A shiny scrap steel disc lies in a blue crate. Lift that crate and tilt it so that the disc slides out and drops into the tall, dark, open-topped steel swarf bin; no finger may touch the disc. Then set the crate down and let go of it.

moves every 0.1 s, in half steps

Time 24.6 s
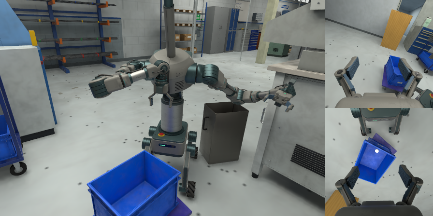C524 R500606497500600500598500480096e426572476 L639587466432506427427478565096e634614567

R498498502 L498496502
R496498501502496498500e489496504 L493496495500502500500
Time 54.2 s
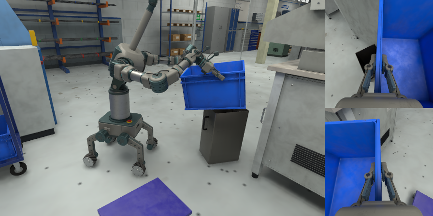C524 R593575539580555476467507406011e494571501 L598573614580554476467507406012e537579697

B528516440
B531517436
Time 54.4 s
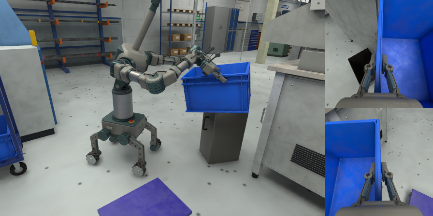C524 R591574526578554469459507409011e489571496 L603573600578554469459507409012e550579687

B533519432
B534520428
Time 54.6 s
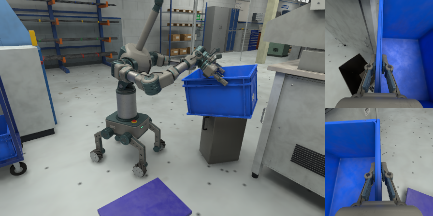C524 R589575510574555461450507414011e484571491 L608573583574554461449507414012e564579675

B536520424
L494492501504500498500 B538521421
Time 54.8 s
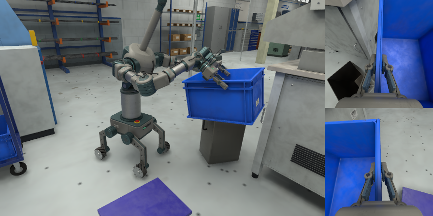C524 R584574494569554453440507420011e477571487 L611573564569554453440507420012e578579660

B539521419
B539522418
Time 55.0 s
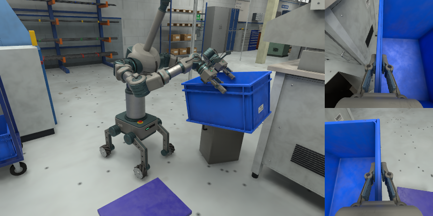C524 R579575481565554447433507426011e470571482 L612573547565554447433507426012e591579642

B540522417
B540522415
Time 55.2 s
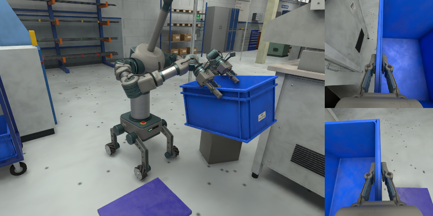C524 R569575464558554439424507435011e462571479 L611573526558554439424507435012e602579622

B540522415
B540522416
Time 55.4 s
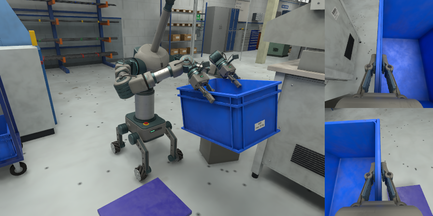C524 R554575444547554430415507448011e452571477 L605573499547554430415507448012e611579601

B540522417
B539522419
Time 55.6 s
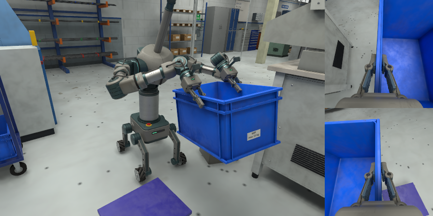C524 R540575430538554425409507459011e444571476 L598573478538554425409507459012e616579578

L496494502 B537521421
B536520424
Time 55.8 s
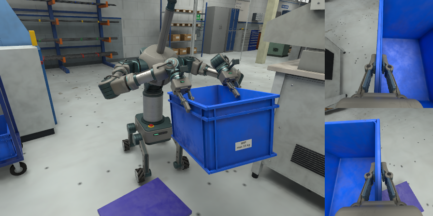C524 R526575419528554421405507470011e435571476 L589573459528554421405507471012e619579557

B535520426
B533519430
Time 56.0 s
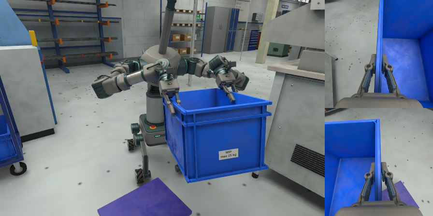C524 R511575410519554418402507481011e427571477 L578573443519554418402507482012e619579537

B531518434
L499492506 B529517439
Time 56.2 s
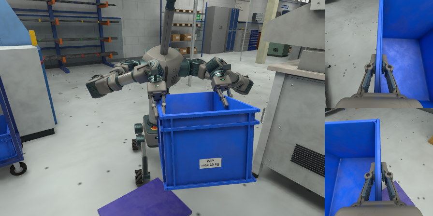C524 R497575404511554417401507491011e420571479 L567573430511554417401507492012e617579519

B526515445
B524514449
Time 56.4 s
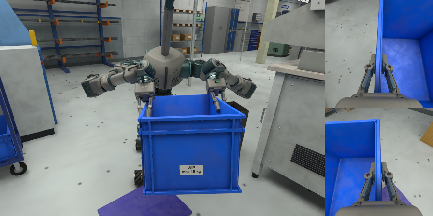C524 R487575400505554416400507498011e415571480 L559573422505554416400507498012e614579504

B521513455
B518511461
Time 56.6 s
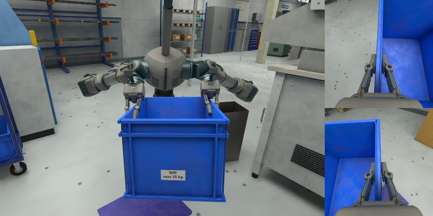C524 R474575397498554416400507507011e410571482 L547573411498554416401507507012e611579492

B515509468
B512507474
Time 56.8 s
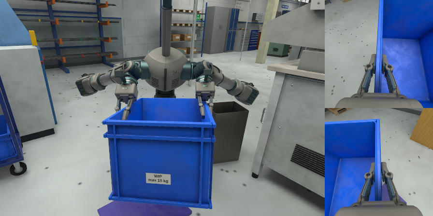C524 R466575395493554416401507512011e407571484 L540573406494554416401507512012e608579483

B509506480
B506504487
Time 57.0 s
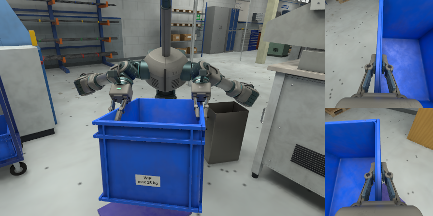C524 R462575394491554417401507515011e405571485 L536573404491554417401507515012e606579478

hold
hold
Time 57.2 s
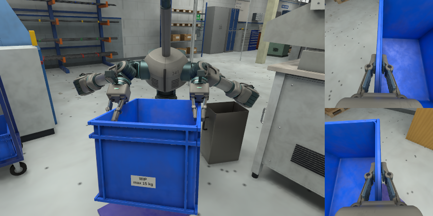C524 R460575394490555417402507516011e404571485 L534573402490554417402507516012e605579476

hold
hold
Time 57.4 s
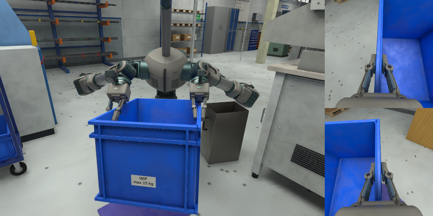C524 R460574394490554417402507516011e404571485 L534573402490554417402507516012e605579476

hold
R495506512500500500500 L497506510498500500500
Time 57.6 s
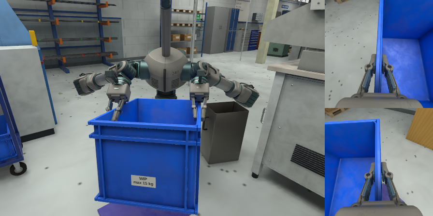C524 R460575394490555417402507516011e404571485 L534573402490554417402507516012e605579476

R491526521 L491526519
R482558535502504498500 L484552525502504498500
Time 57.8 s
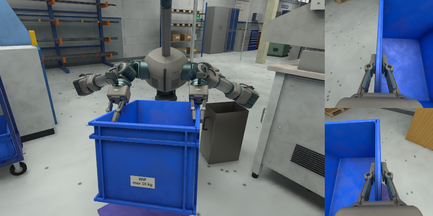C524 R460576395490554416401506516011e403573487 L534576403490554416402506516012e606581477

R475578548504508498500 L476572530504508498500
R470588560506510498500 L472584534506512500500
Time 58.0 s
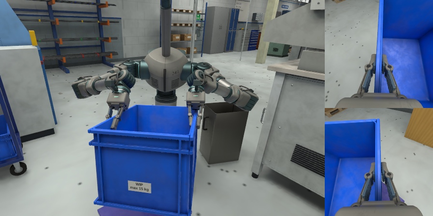C524 R457584399488554417402507518011e399578490 L532583405488554417402507518012e607586478

R469590568508514497500 L470584534506514498500
R469590572508518497500 L468582530506516498500
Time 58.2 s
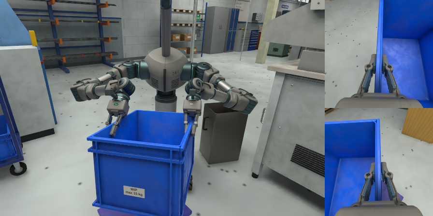C524 R453597408484556419403507524011e395583494 L528596409484556419403507524012e607591480

R469588574510518497500 L468580528508518497500
R471588576510520497500 L468580528508520497500
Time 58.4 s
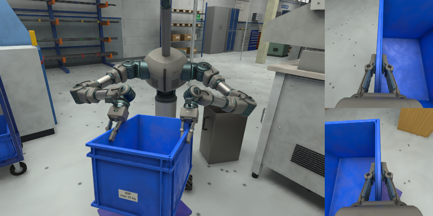C524 R450607415479558421405507530011e392588498 L524605412479558421405507531012e608595482

R471588578510522497500 L466580526508522497500
R473588580510522497500 L464582525508522497500
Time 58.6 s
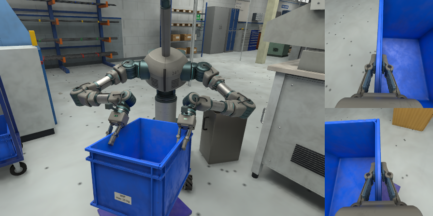C524 R447615421475560424407507536011e390593502 L522612414475560424407507536012e608599484

R475588578510522497500 L464582525508522497500
R477588576510522497500 L464584525508522497500
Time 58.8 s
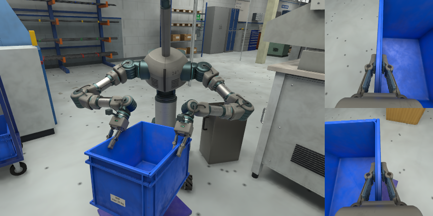C524 R443627432468562429411507545011e388597505 L517625416468562429411507546012e607602485

R479592576510522497500 L464586525508522497500
R481594573510522497500 L464590525508522497500
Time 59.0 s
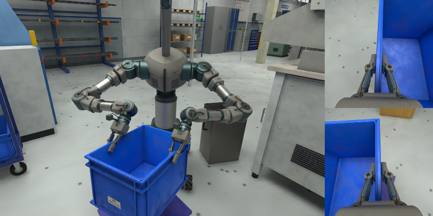C524 R442635438465564432414506551011e388602509 L514633418464564432414506551012e606606487

R483596571510520497500e504540526 L464592525508520497500
R484598563508518497500e506538526 L466596524508518497500
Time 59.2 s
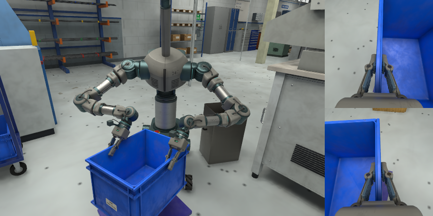C524 R439646445460566437418506558011e388607513 L510643420459566437418505558012e604610488

R486602557508516497500e510540527 L468600524506516498500
R487602549506512500500e512540527 L474600524504512498500
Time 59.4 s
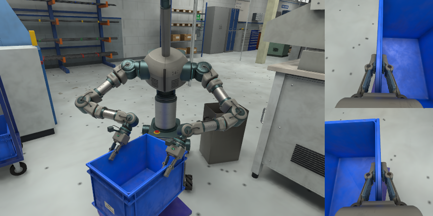C524 R437660453456568442423504564011e388611516 L505658422455568442423504564012e602614489

R489602543504510500500e514540523 L478600526504510498500
R492594531e515534519 L483592521
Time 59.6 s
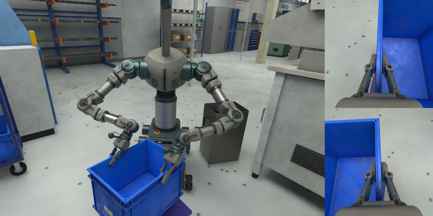C524 R436672457454569444425504567011e389615519 L503670424454569444425504567012e599618491

R493584520504502498500e517530515 L489584517
R495568514e517526509 L493568515
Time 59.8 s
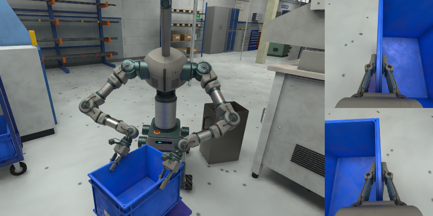C524 R434683459453569445426503567011e391618521 L502680425453569444426504567012e596623493

R499560512e518522505 L495560512
R500544506e518518501 L496544506
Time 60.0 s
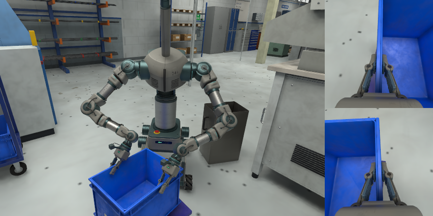C524 R434689460453570446426503567011e392621522 L501686427453569444426504567012e593626495

R502528504e516514499 L498528504
R502516504e512510497 L500516504502502500500
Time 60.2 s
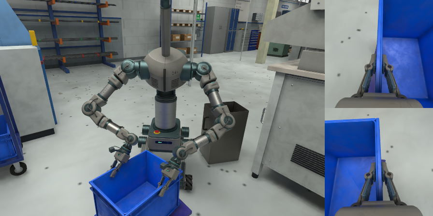C524 R434694460454571447426503567011e393622522 L501692427454570445426503567012e591627496

R502508502e510508497 L498506502
hold
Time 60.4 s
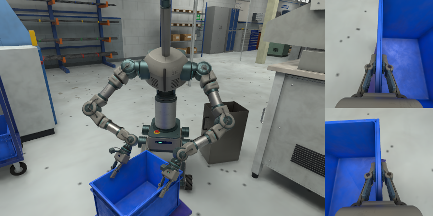C524 R434695460454570446426502567011e394622522 L501693426453570446426502567012e591627495

R500504504
hold
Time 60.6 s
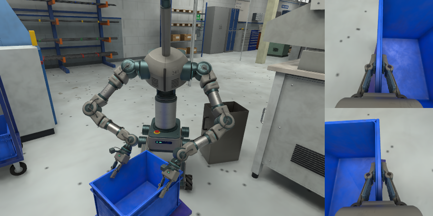C524 R434695460454570446425502567011e394622522 L501693426454570446426502567012e591627496

hold
R498508504498502500540 L496498504498502498540
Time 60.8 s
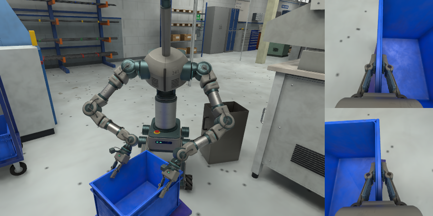C524 R434695460454570446425502567011e394622522 L501693427454570446426502567012e591627496

R500506504498502500540 L496498504498502498540
R498502504498502500540 L498494504498502500540
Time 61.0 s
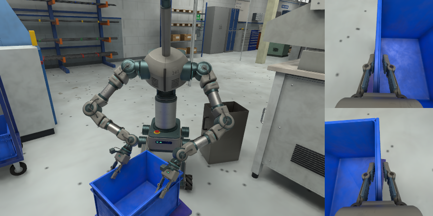C524 R435696460454571446426503567029e394623522 L501694427454570446426503567027e590628496

R498500504496502500540 L504492502498502500540
R503494510496500502540 L506486506498502500540
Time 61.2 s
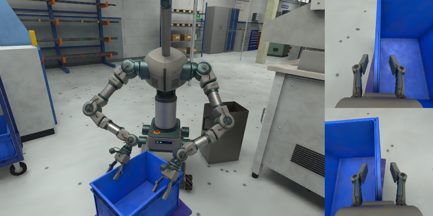C524 R434696460454571446426503567068e394623522 L501694427453570446426503567065e591628496

R509484515498500504528 L511480511500500498531
R518466523 L519464521
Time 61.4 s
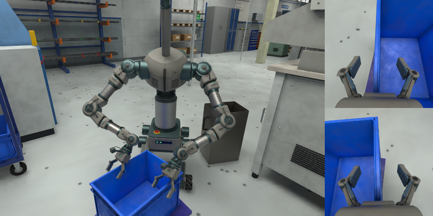C524 R435695462454570446426503567096e394623523 L502692429454570446426504568096e593627496

R524448530 L524448528
R531434536 L530436534
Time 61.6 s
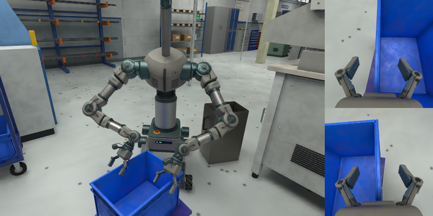C524 R437691464454570446426503567096e394623523 L504688431454570446426504567096e598625497

R533426538 L533426536e553478514
R531422538 L533420536e551476513
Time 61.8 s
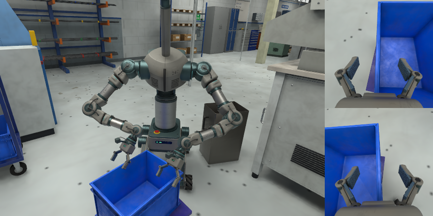C524 R442682469454570446426503567096e393622523 L508679435454570445426504567096e604623499

R528420534 L528422534500500502500e547470507
R524426530 L524428528e540470503
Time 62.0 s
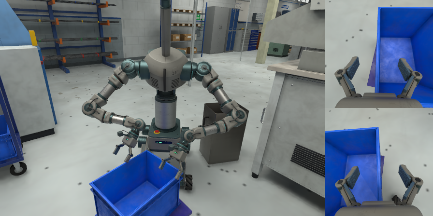C524 R445673473454570446426503567096e393622522 L511671439453570445426504567096e609620500

R522436525500500502500 L522436525
R517454517e513520511 L515454517
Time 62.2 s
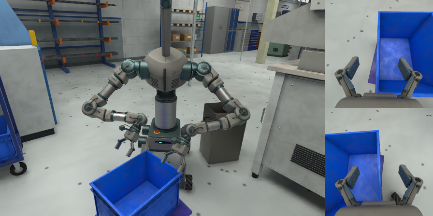C524 R447667476454570445426504567096e394622521 L514664442453569445426504567096e613617501

R509470509e515536537 L509470509
R503486508e510528531 L502484506
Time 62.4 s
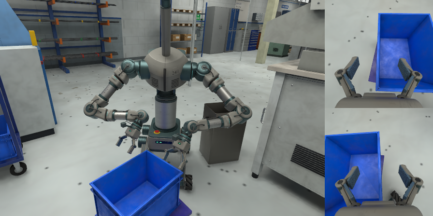C524 R448663476454570446426503567096e395625525 L515661443453569445426503568096e615615501

Re503512512
hold
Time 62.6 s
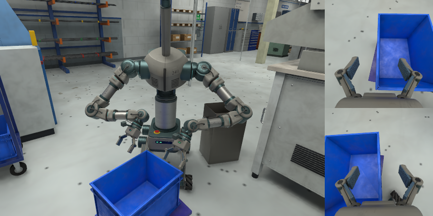C524 R448663477453570446426503567096e396627526 L515660443453570445426503568096e615615501

hold
hold
